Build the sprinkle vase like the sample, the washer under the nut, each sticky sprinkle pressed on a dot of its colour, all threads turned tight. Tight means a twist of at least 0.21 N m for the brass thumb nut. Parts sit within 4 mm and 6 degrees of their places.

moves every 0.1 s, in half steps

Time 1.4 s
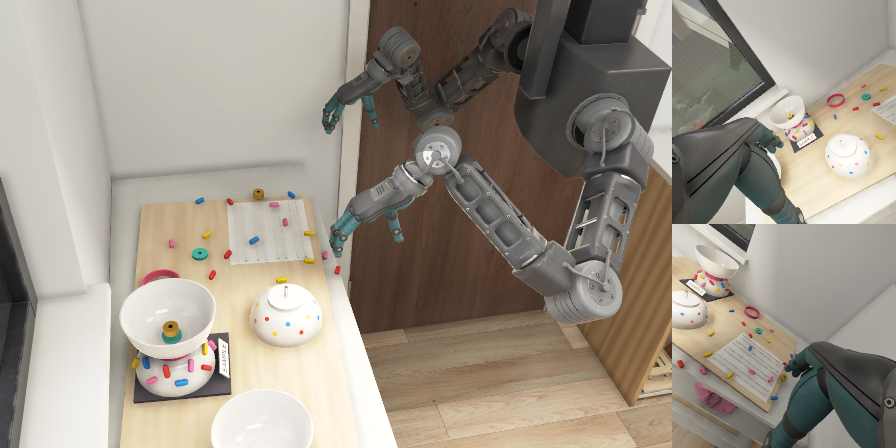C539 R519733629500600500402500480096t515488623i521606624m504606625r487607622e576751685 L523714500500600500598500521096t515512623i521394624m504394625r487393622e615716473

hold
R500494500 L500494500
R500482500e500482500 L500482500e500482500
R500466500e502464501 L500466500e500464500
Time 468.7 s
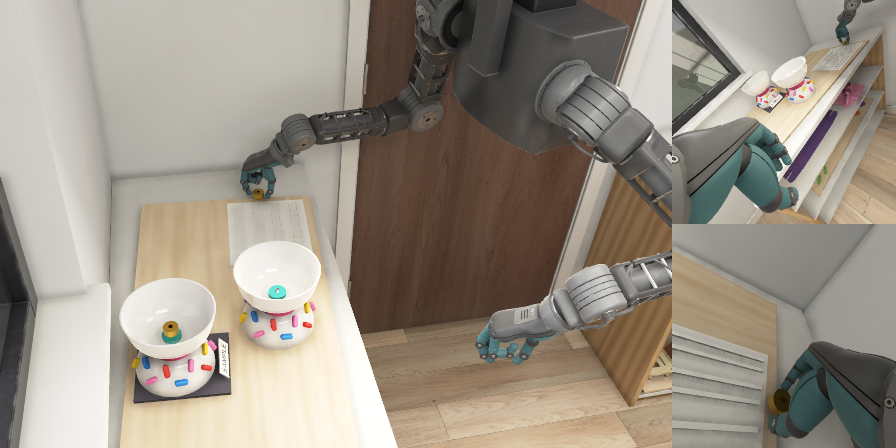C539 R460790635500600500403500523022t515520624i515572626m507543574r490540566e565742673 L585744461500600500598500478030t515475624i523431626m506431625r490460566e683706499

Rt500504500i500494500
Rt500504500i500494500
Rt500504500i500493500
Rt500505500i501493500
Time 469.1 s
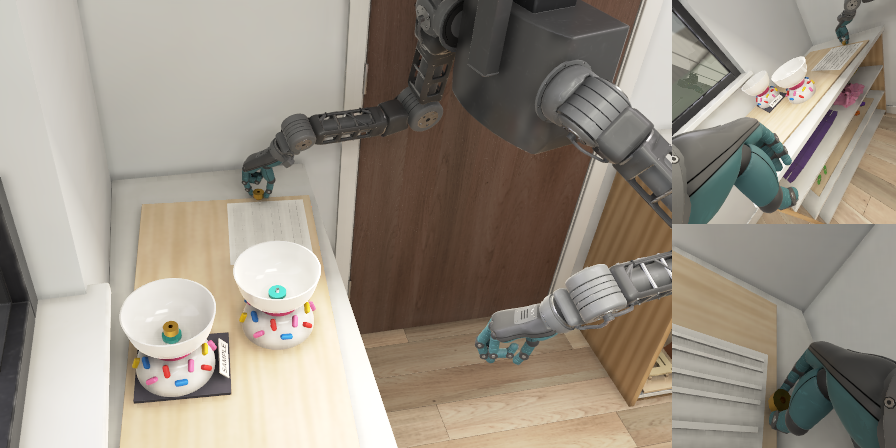C539 R460790635500600500403500523014t515525625i515565626m507543574r490540566e565742673 L585744461500600500598500478030t515475624i523431626m506431625r490460566e683706499

Rt500502499i501496499
Rt501509498i502490497m500500499r500500499
Rt501516496i502485495m500500497r500500497
R500498500t501519495i502483494
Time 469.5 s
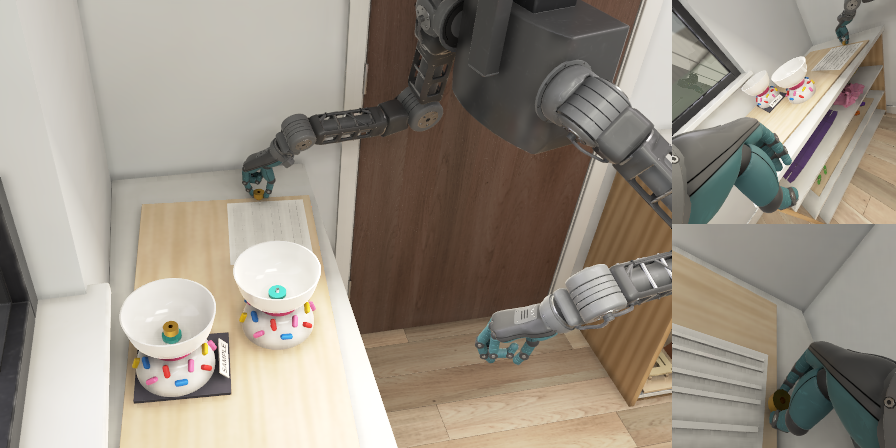C539 R460790635500600500403500523012t515526624i515563626m507543572r490540564e565742673 L585744461500600500598500478030t515475624i523431626m506431625r490460566e683706499

R500492500t502519495i503482494m500500497r500500497
R501478496i503482494m500500497r500500497
R501460488500498500500m500500497
R504440469500494500500m500500497r500500497
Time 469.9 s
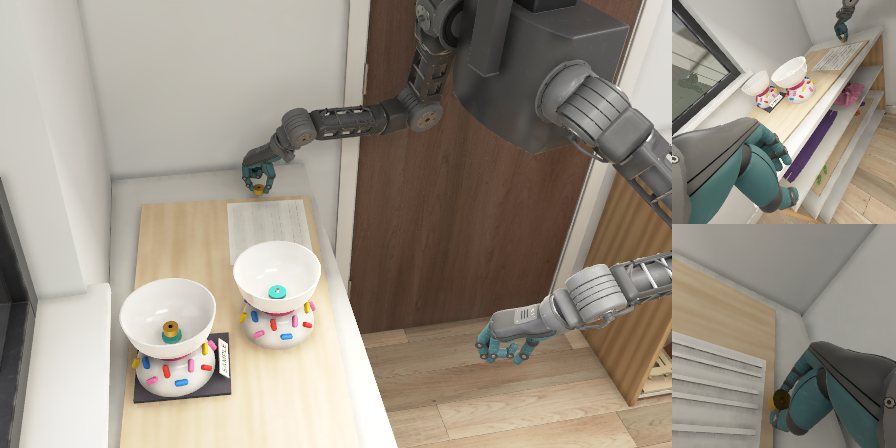C539 R461784633500600500402500522012t515526624i515563626m507543569r490540560e565742673 L585744461500600500598500478030t515475624i523431626m506431625r490460566e683706499

R510424439500488500500
R515420415500482500500m500500497r500501497
R516426402500480500500e464506471
R518436396500480500500m500500497r500501498e461506461
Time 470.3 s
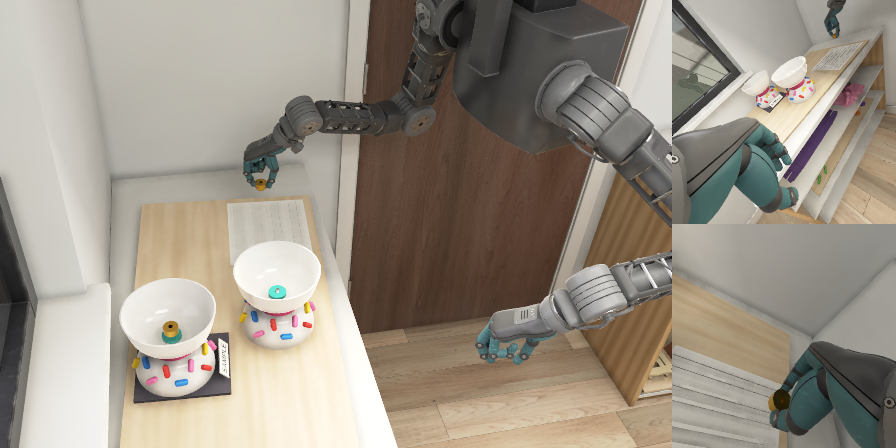C539 R464768615499600500400499509012t515526624i515563626m507544565r490541557e560743668 L585744461500600500598500478030t515475624i523431626m506431625r490460566e683706499

R519442394500480500500e461506451
R520444390498482499500e461504444
R519448387498482499500m500501499r500502499e443494456
R519452387498480499500e437490457
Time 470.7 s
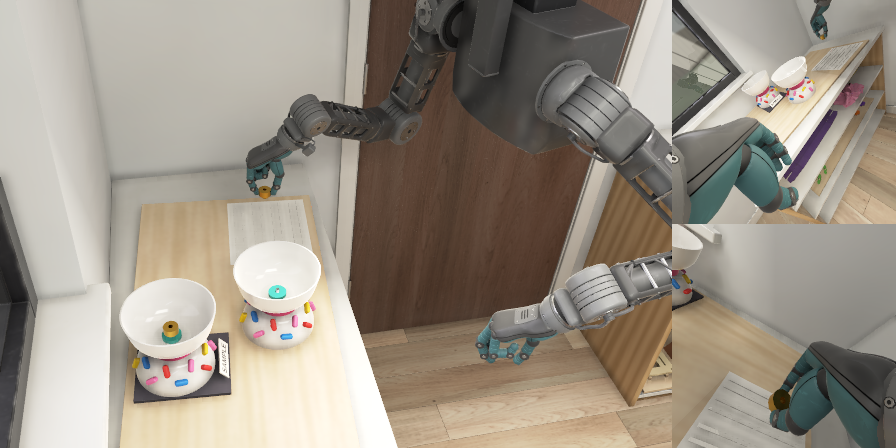C539 R468757593500600500400500496012t515526624i515563626m507544564r490542556e550743657 L585744461500600500598500478030t515475624i523431626m506431625r490460566e683706499

R518454389500480500500e430484457
R521456385498480499500e429478451
R519460384498480499500e428472450
R520464383498478499500e424464448
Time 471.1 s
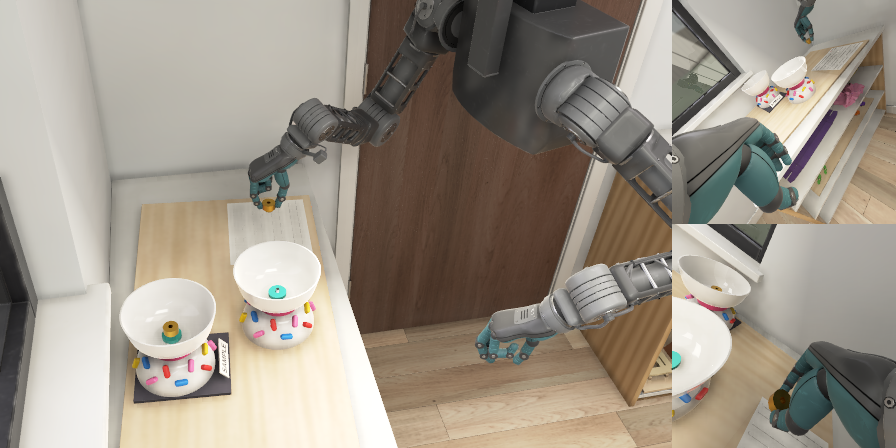C539 R473747565500600500402500479013t515526624i515563626m507545563r490544555e534739647 L585744461500600500598500478030t515475624i523431626m506431625r490460566e683706499

R521466381500478500500e421454448
R522470379498476499500e419442449
R523478378498476499500e420434447
R519496392498478499500e439442451
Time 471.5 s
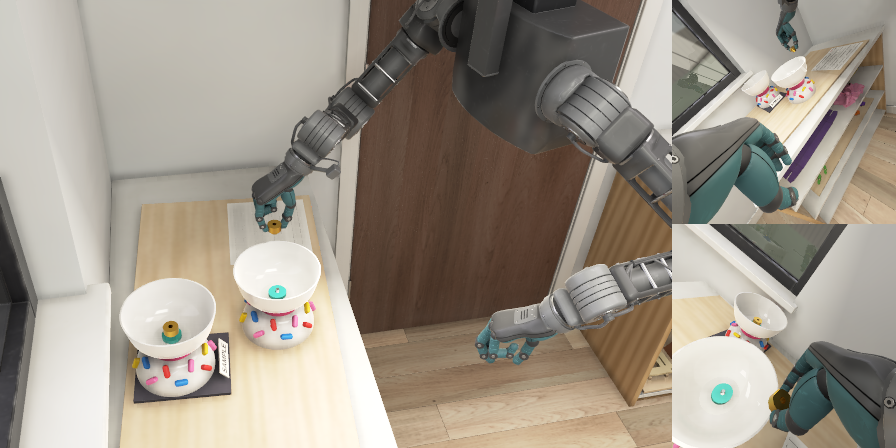C539 R477741540499600501407500463013t515526624i515563626m507545563r490544555e517727635 L585744461500600500598500478030t515475624i523431626m506431625r490460566e683706499

R516520414498480499500e475468459
R511542442498484499500
R507560473
R501564496
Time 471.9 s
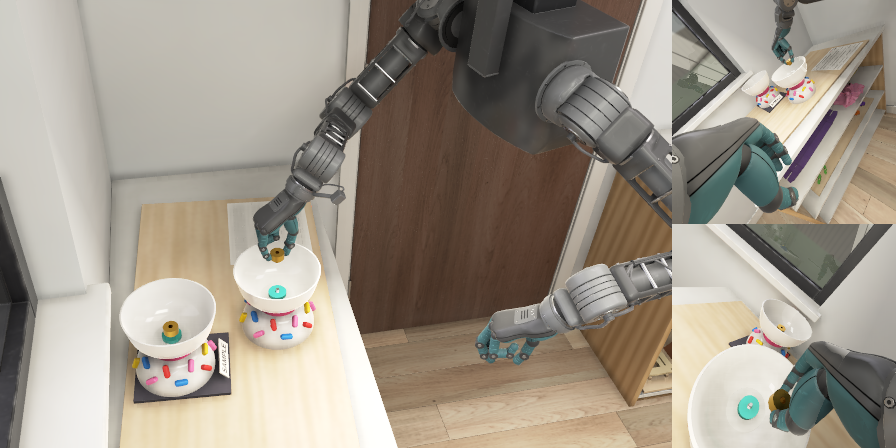C539 R479751530500600501411500455013t515526624i515563626m507545563r490544555e515723629 L585744461500600500598500478030t515475624i523431626m506431625r490460566e683706499

R499556502
R500542500
R501526498
R500514500
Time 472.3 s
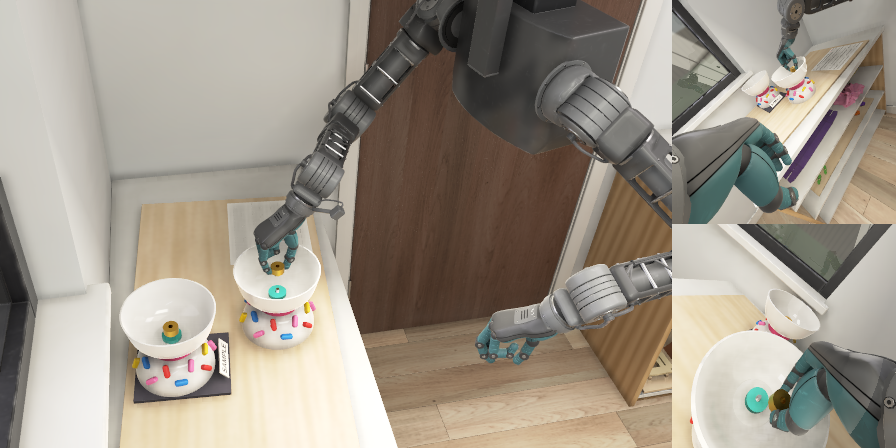C539 R479759530500600500411500455013t515526624i515563626m507545563r490544555e517726630 L585744461500600500598500478030t515475624i523431626m506431625r490460566e683706499

hold
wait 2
R499498497
R500500493
R501500488
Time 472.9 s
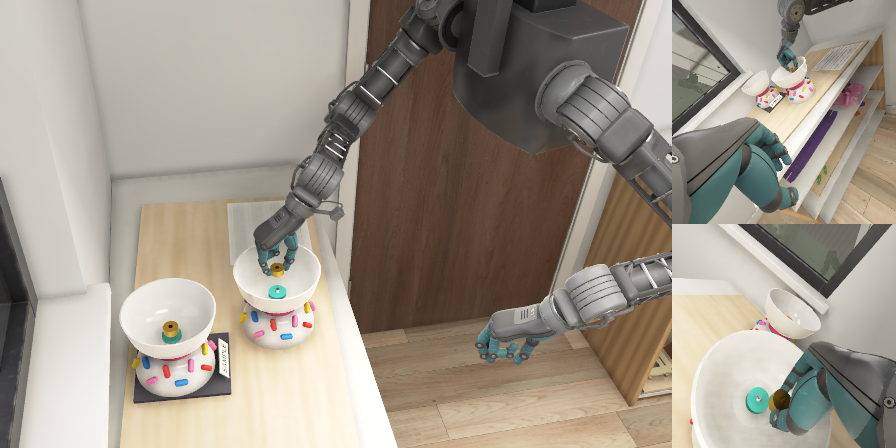C539 R479760529500600500411500455013t515526624i515563626m507545563r490544555e518726629 L585744461500600500598500478030t515475624i523431626m506431625r490460566e683706499

R501500488
R502502489
R502504489
R501502488
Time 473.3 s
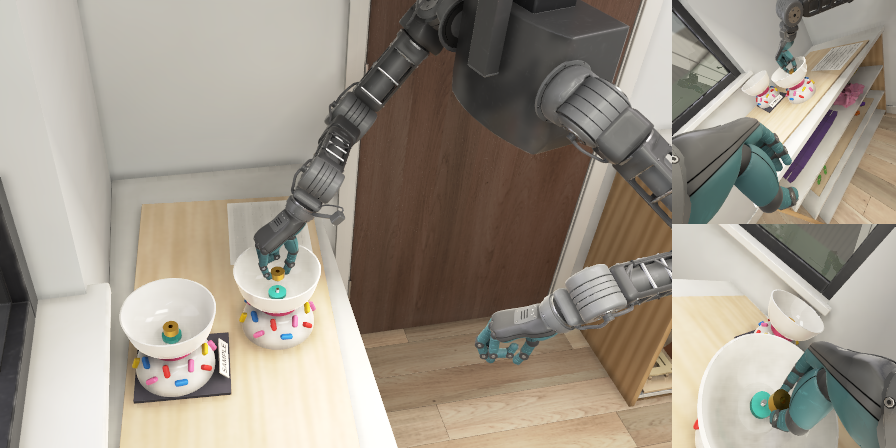C539 R479760527500600500411500455013t515526624i515563626m507545563r490544555e518726627 L585744461500600500598500478030t515475624i523431626m506431625r490460566e683706499

R501502488
R500504490
R501506491
R500508493
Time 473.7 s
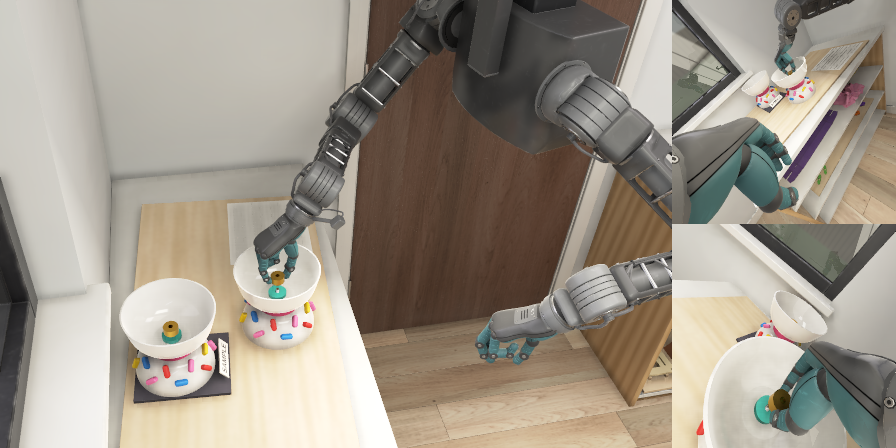C539 R479761525500600500411500455013t515526624i515563626m507545563r490544555e519725625 L585744461500600500598500478030t515475624i523431626m506431625r490460566e683706499

R501508496
R499508497
R501508498
R501508498
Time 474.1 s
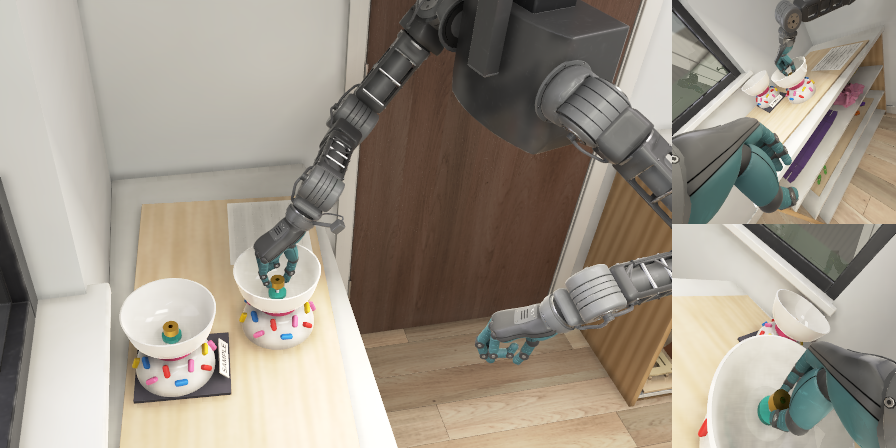C539 R480763524500600500411500455013t515526624i515563626m507545563r490544555e519725625 L585744461500600500598500478030t515475624i523431626m506431625r490460566e683706499

R500506500
R500506500
R500508500
R500506500
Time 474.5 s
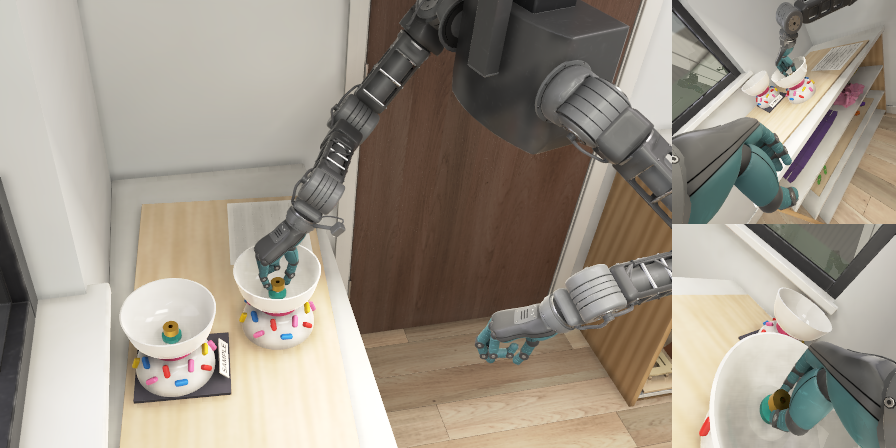C539 R480765524500600500411500455013t515526624i515563626m507545563r490544555e520726625 L585744461500600500598500478030t515475624i523431626m506431625r490460566e683706499

hold
hold
Rt501514497i502486496m500500501r500500501
Rt500499500i500501500m500500502r500499502
Rt500495500i501505500m500500503r500499502
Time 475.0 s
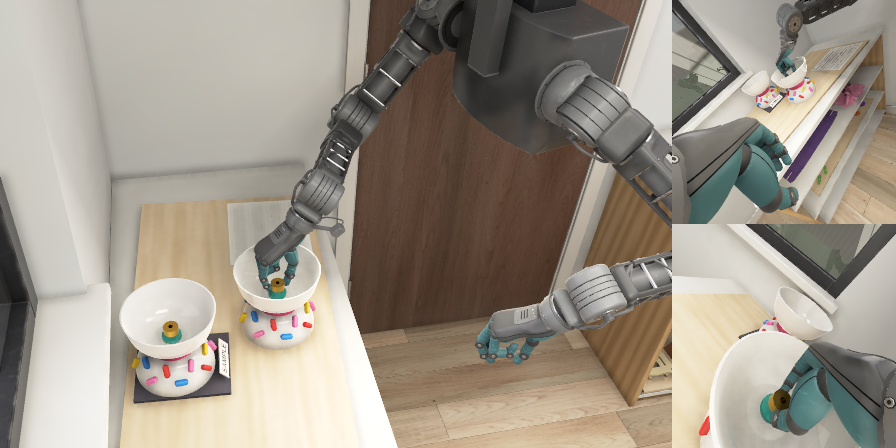C539 R479765524500600500411500455013t515526624i515563626m507544564r490544556e520726625 L585744461500600500598500478030t515475624i523431626m506431625r490460566e683706499

Rt495496500i505503500r500499502
R500500500t489500500i511499500m500500502r500500502
Rt485506500i514494500m500500502
Rt487508500i512493500r500500502
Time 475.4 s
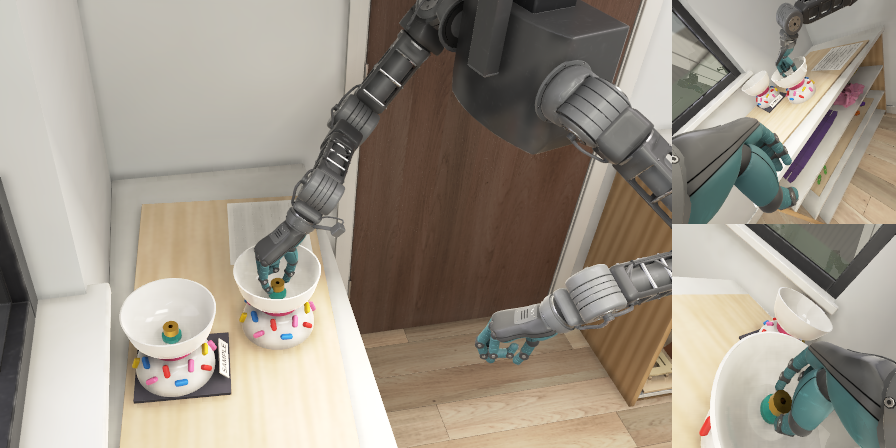C539 R480765524500600500411500455016t504524625i526565626m507544567r490543559e520726625 L585744461500600500598500478030t515475624i523431626m506431625r490460566e683706499

Rt497510500i504491499m500500502
Rt507514499i495487497
Rt513517498i490483494
Rt515511499
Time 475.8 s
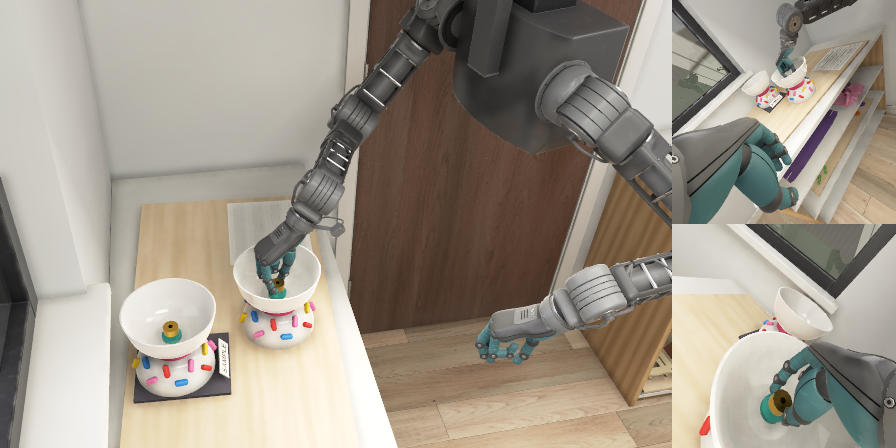C539 R480765524500600500411500455003t500532625i530557625m507544569r490543560e520726625 L585744461500600500598500478030t515475624i523431626m506431625r490460566e683706499

Rt515510499i493487495m500500501r500500501
Rt515511498i493487494
Rt515513497
Rt515514496i493485493
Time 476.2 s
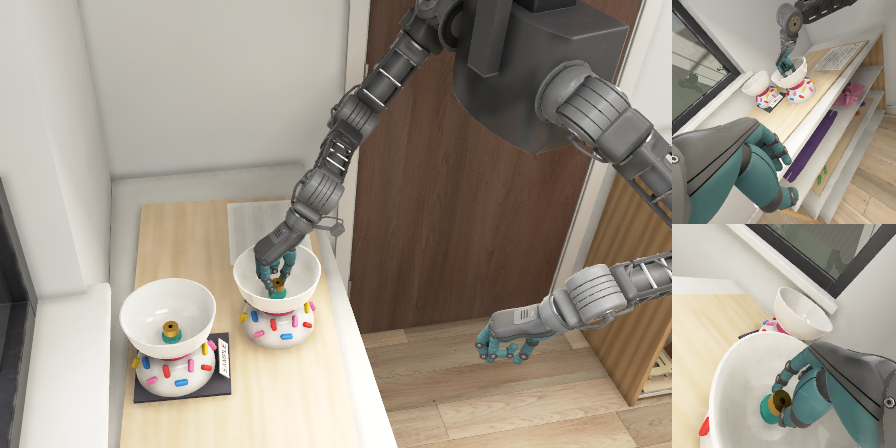C539 R479765524500600500411500455007t504529625i526559626m507544570r490543561e520726625 L585744461500600500598500478030t515475624i523431626m506431625r490460566e683706499

Rt514516495i493485493
Rt514517494
Ri495483493
Rt511520494
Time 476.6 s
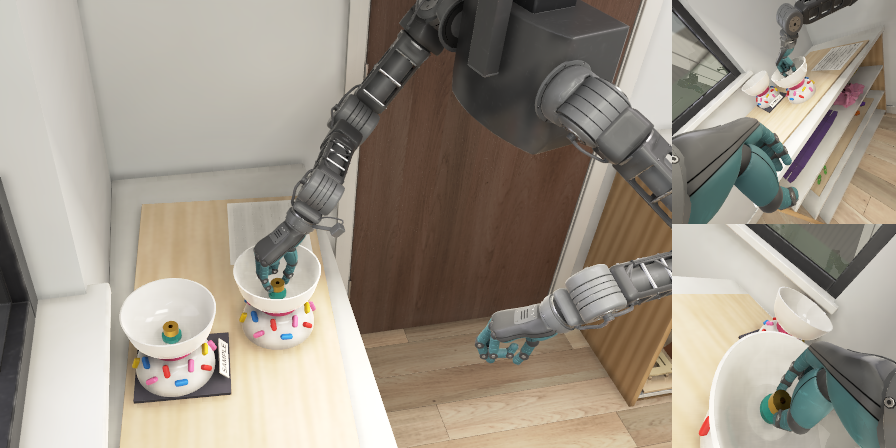C539 R479765524500600500411500455012t510526625i520562626m507544570r490543561e520726625 L585744461500600500598500478030t515475624i523431626m506431625r490460566e683706499

Rt504500500i497500500
Rt502498500i499503500
Rt500496500i499504500
Rt497497499i503503499
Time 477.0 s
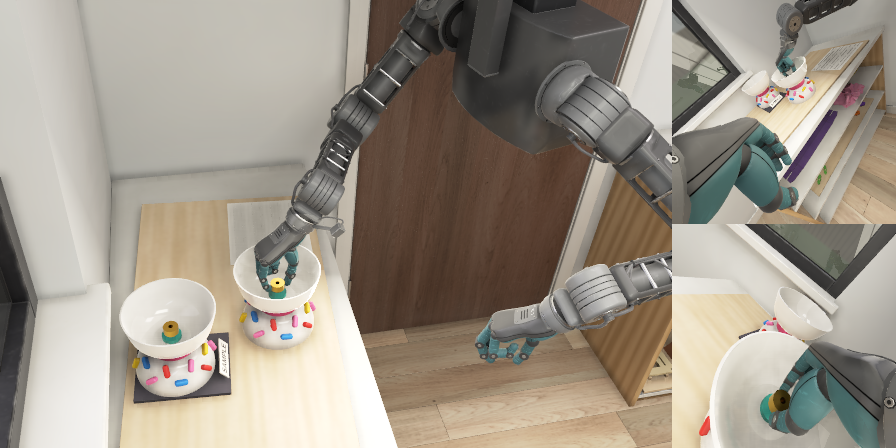C539 R480765524500600500411500455016t515524625i516566626m507544570r490543561e520726625 L585744461500600500598500478030t515475624i523431626m506431625r490460566e683706499

Rt491500500i509500500
Rt486505500i514496500
Rt486508500i513493500
Rt493509499i507491499
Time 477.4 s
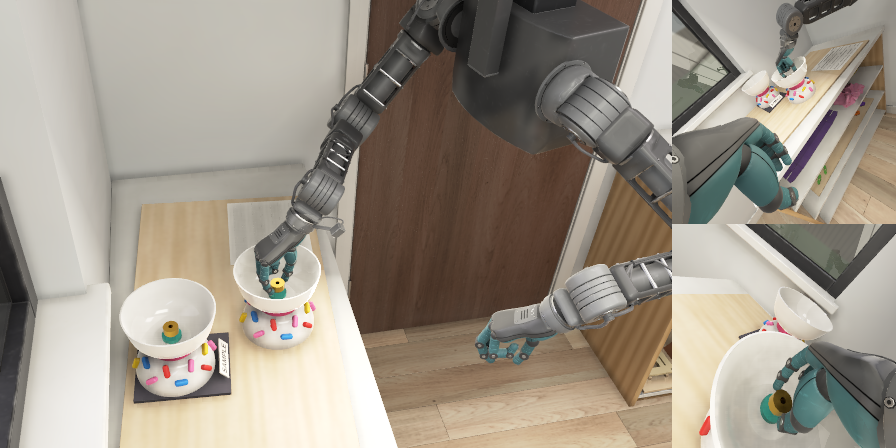C539 R480765524500600500411500455015t503524625i527565626m507544570r490543561e520726625 L585744461500600500598500478030t515475624i523431626m506431625r490460566e683706499

Rt503512499i498488498
Rt511515498i491484495
Rt513516498i490483494
Rt515511499i492486495
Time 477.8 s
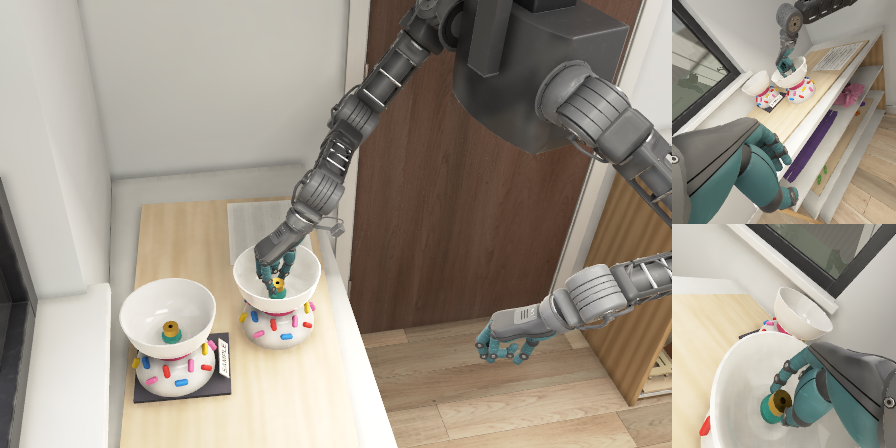C539 R480765524500600500411500455004t501532624i529557626m507544570r490543561e520726625 L585744461500600500598500478030t515475624i523431626m506431625r490460566e683706499

Ri493487495
hold
Rt514512498
Rt514513498
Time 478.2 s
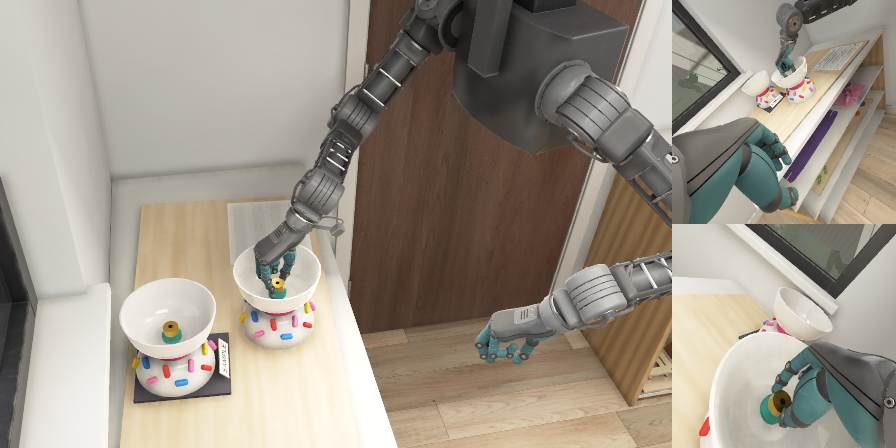C539 R479765524500600500411500455007t503529625i527559626m507544570r490543561e520726625 L585744461500600500598500478030t515475624i523431626m506431625r490460566e683706499

Rt514514497
Ri494485494
hold
hold
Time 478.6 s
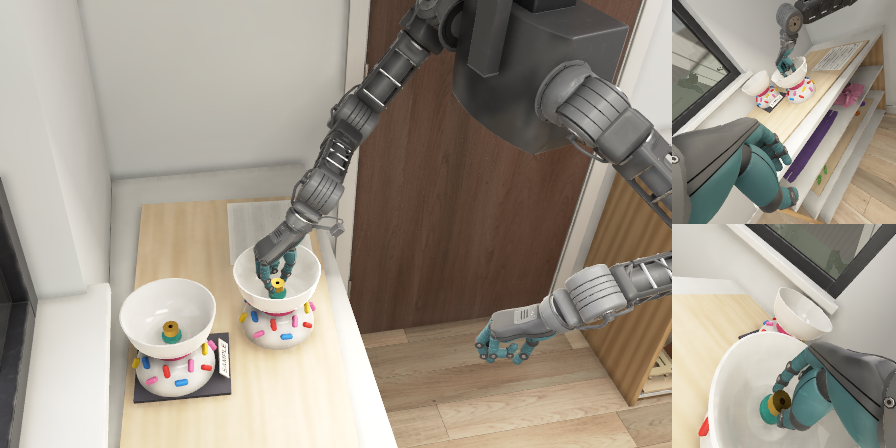C539 R479765524500600500411500455009t505528625i525560626m507544570r490543561e520726625 L585744461500600500598500478030t515475624i523431626m506431625r490460566e683706499

Rt506515497i497487494
Rt500505499i500497498
Rt497498499i503503499
Rt498496500i501504500
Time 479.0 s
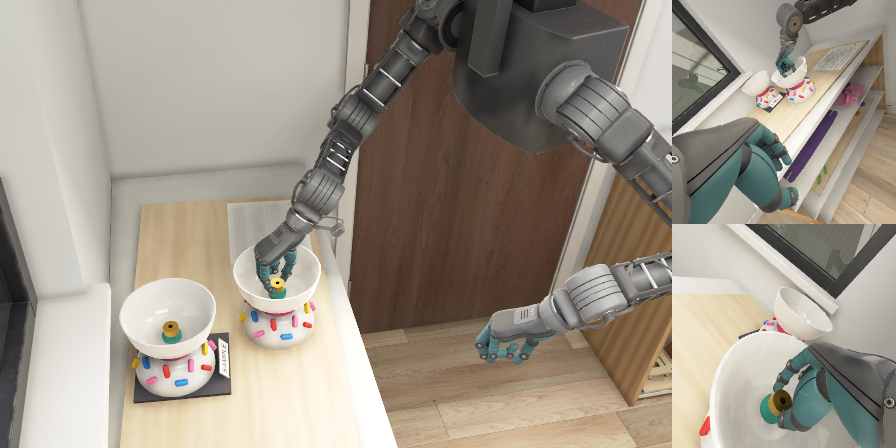C539 R480765524500600500411500455011t504527625i526562626m507544570r490543561e520726625 L585744461500600500598500478030t515475624i523431626m506431625r490460566e683706499

Rt503495500i497504500
Rt508496500i492504500
Rt511497500i490503500
Rt499500500i501500500
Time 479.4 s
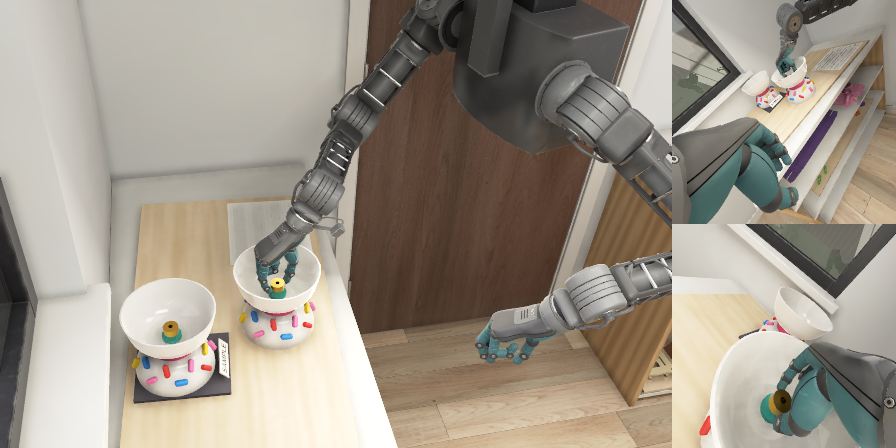C539 R480765524500600500411500455018t511522625i519567626m507544570r490543561e520726625 L585744461500600500598500478030t515475624i523431626m506431625r490460566e683706499

Rt501501500i499502500m500499502r500499502
Rt504501500i497503500m499499505r500498504
Ri494503500
Rt503508500i496496500r500499503
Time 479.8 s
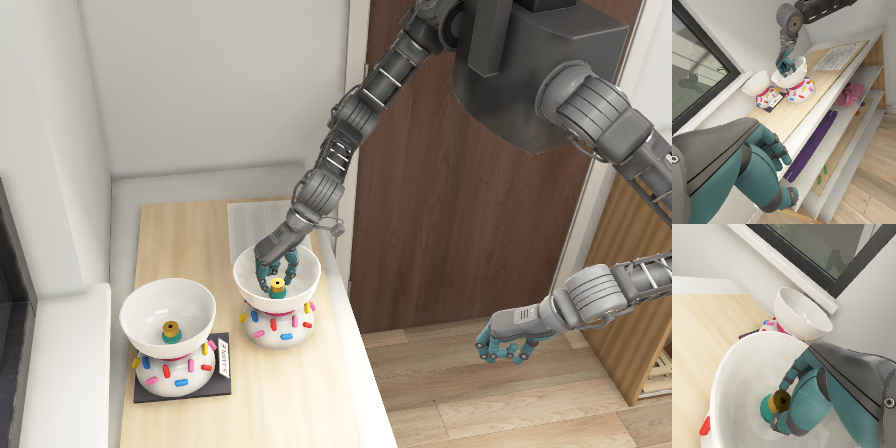C539 R480765524500600500411500455018t514523625i517570626m506543574r490541565e520726625 L585744461500600500598500478030t515475624i523431626m506431625r490460566e683706499

Rt501507500
Rt500501499i500493499
Rt501504499i500497499
Rt501511498i501491498m500500499r500500499
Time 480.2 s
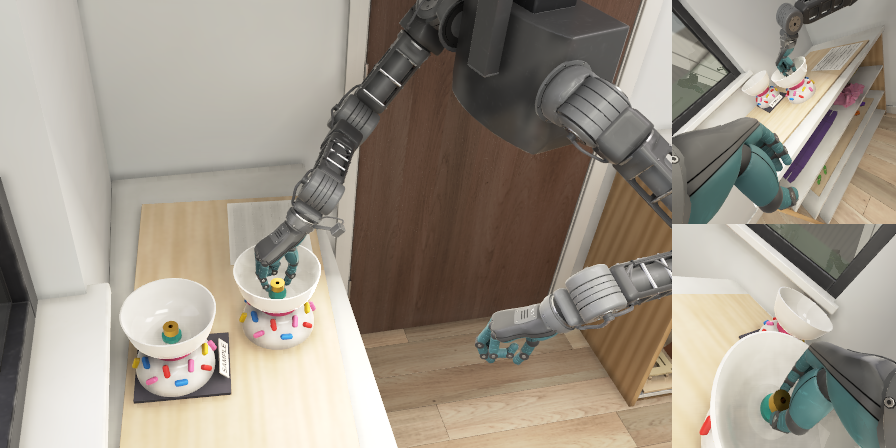C539 R480765524500600500411500455015t514524625i515566626m506543575r490540566e520726625 L585744461500600500598500478030t515475624i523431626m506431625r490460566e683706499

Rt502518496i502487496m500500497r500500497
Rt502519495i502485495
R498500499t502515496i502487496m500500497r500500497
Rt501511498i501492498m500500497r500500497
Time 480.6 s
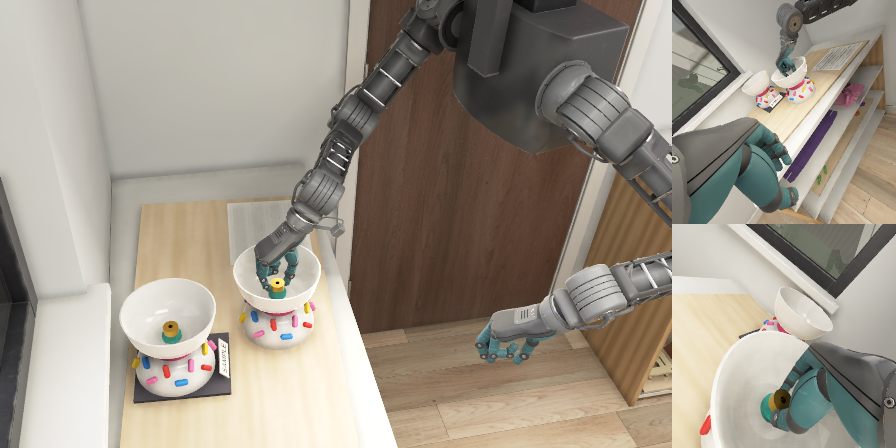C539 R480765524500600500411500455013t514526625i515565625m506543571r490540563e520726625 L585744461500600500598500478030t515475624i523431626m506431625r490460566e683706499

Rm500500497r500500497
Rt502513497i501491498m500500497r500500497
Rt502511497i501492498m500500497r500501497
Rt502513497i501490498m500500497
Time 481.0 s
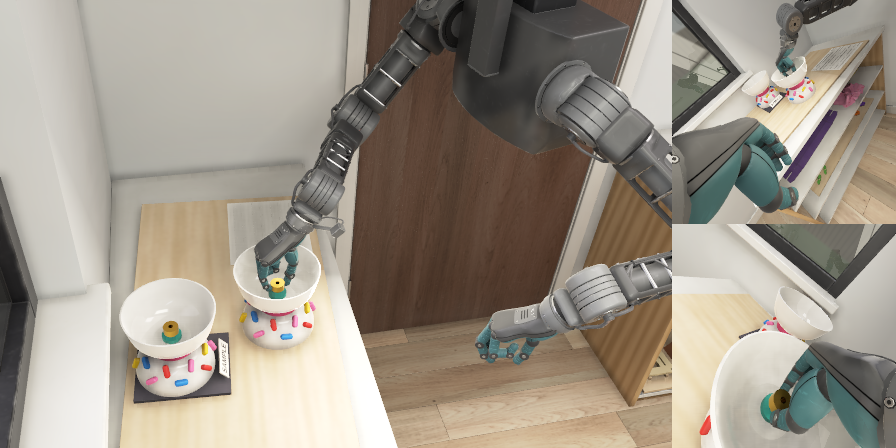C539 R480765524500600500411500455013t514526625i515565625m506544568r490541559e520726625 L585744461500600500598500478030t515475624i523431626m506431625r490460566e683706499

Rt502515496i502488497m500500497r500501498
Rt501513497i501490497m500500497r500501498
Rt502515497i502489497m500501498
Rt502513497i501491497m500501498r499501499
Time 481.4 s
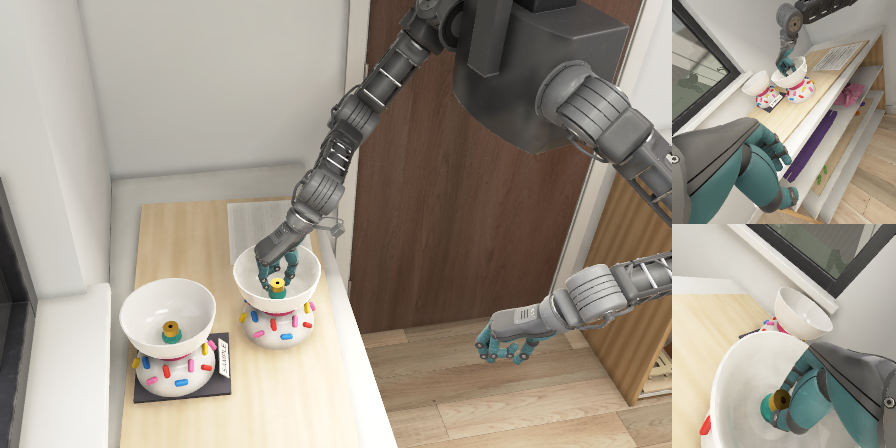C539 R480765524500600500411500455013t514526625i515565625m506544564r490542556e520726625 L585744461500600500598500478030t515475624i523431626m506431625r490460566e683706499

Rt502512497m500501499
Rt502514497i501490497
Rt502516496i502488497
Rt501514497i501490498
Rt502516496i502488497
Rt502517496i502486496
Rt501511497i502489497m500500501r500500501
Rt500497500i500503500m500500502r500499502
Rt498495500i501505500m500500503r500499502
Rt493497500i506504500m500500503r500499502
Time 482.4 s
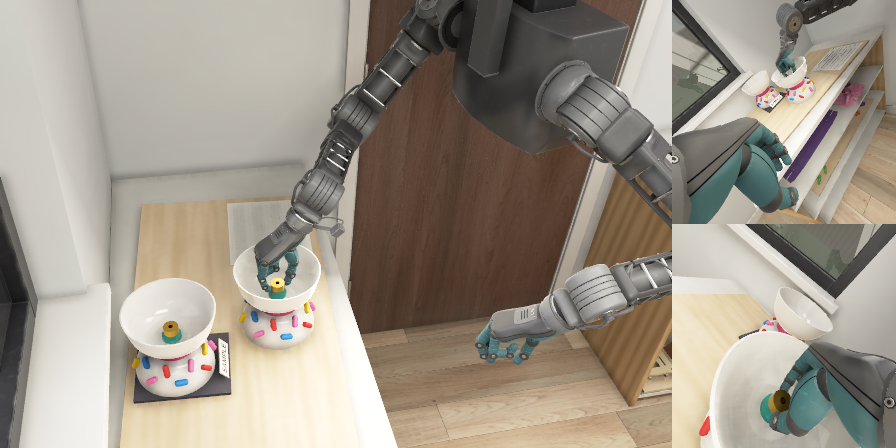C539 R479765524500600500411500455019t513522625i516568626m506545565r489542558e520726625 L585744461500600500598500478030t515475624i523431626m506431625r490460566e683706499

Rt487502500i512499500r500500502
Rt485507500i515493500m500500502r500500502
Rt489509500i510491500
Rt499511500i502490499r500500501
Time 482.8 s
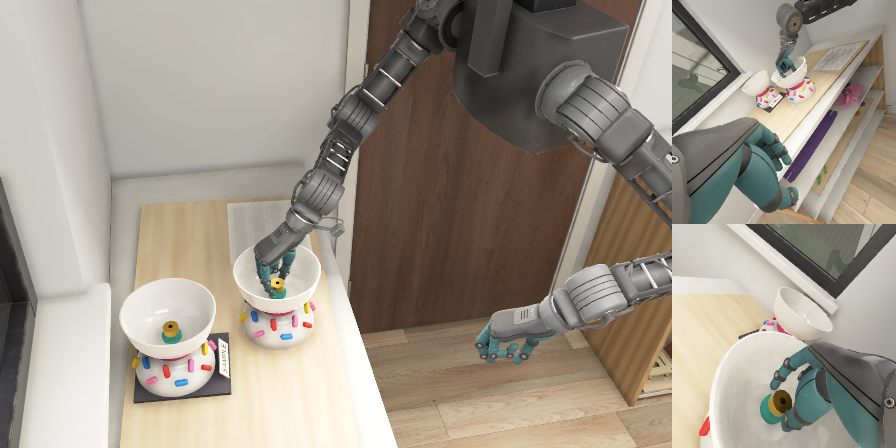C539 R479765524500600500411500455011t498527625i532563626m506545567r489542560e520726625 L585744461500600500598500478030t515475624i523431626m506431625r490460566e683706499

Rt509515499i494486496m500500501r500500501
Rt514517498i490483494
Rt516511500i492488496m500500501r500500501
Rt516510499
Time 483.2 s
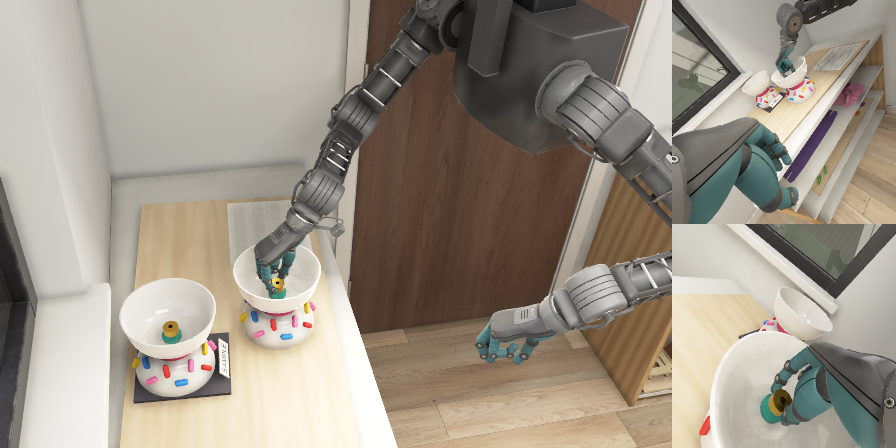C539 R479765524500600500411500455005t502531626i528558626m506545569r489542561e520726625 L585744461500600500598500478030t515475624i523431626m506431625r490460566e683706499

Ri493488495
Rt514513497i493487494m500500501
Rt514515495i493486493
Rt514517494i494486493
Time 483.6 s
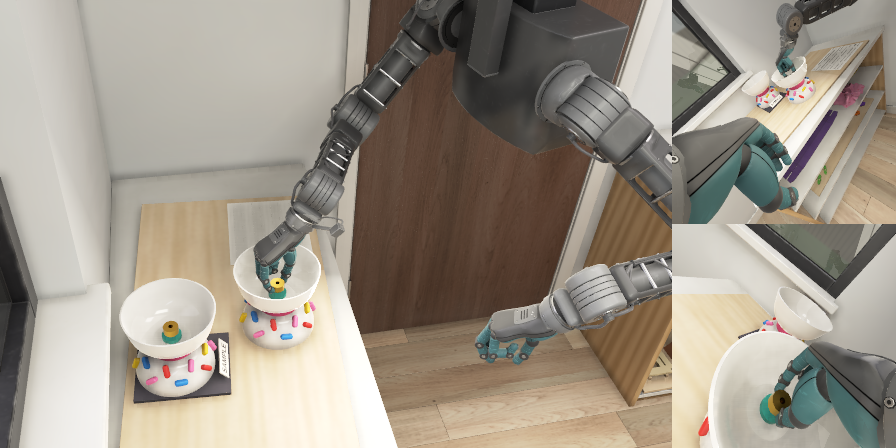C539 R479765524500600500411500455010t507528626i523561626m506545569r489542561e520726625 L585744461500600500598500478030t515475624i523431626m506431625r490460566e683706499

Rt513518494i495485494r500500501
Rt512519494
hold
Rt503499499i498503500
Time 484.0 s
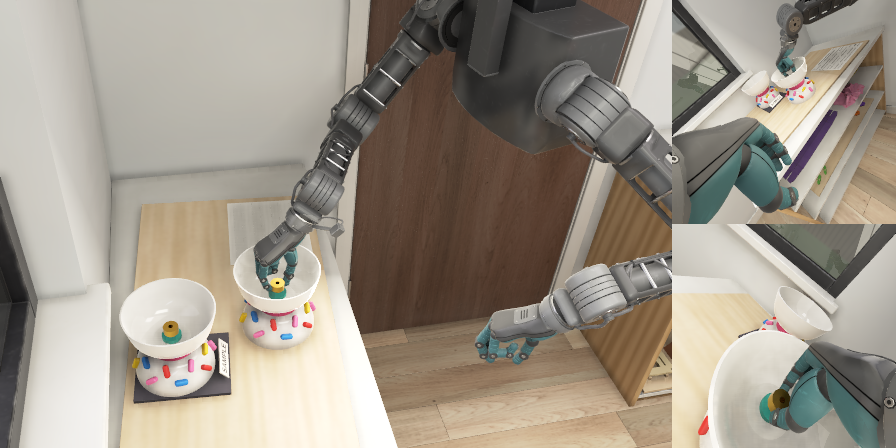C539 R479765524500600500411500455013t515526625i516563625m506545570r489542562e520726625 L585744461500600500598500478030t515475624i523431626m506431625r490460566e683706499

Rt501496499i498506500
Rt501496499i499506500
Rt496497500i503504500
Rt488501500i510500500
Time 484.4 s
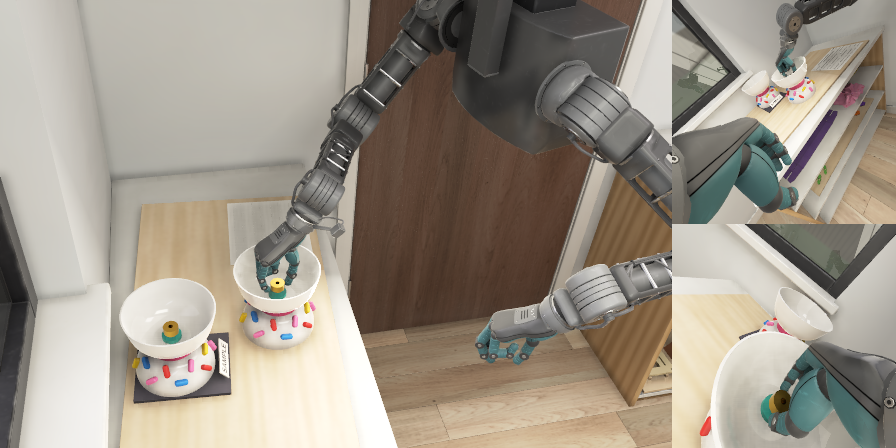C539 R480765523500600500411500455020t513522624i517569625m506545570r489542562e520726625 L585744461500600500598500478030t515475624i523431626m506431625r490460566e683706499

Rt483506500i515495500
Rt485509500i514492500
Rt494510500i506490499
Rt505513500i497487498
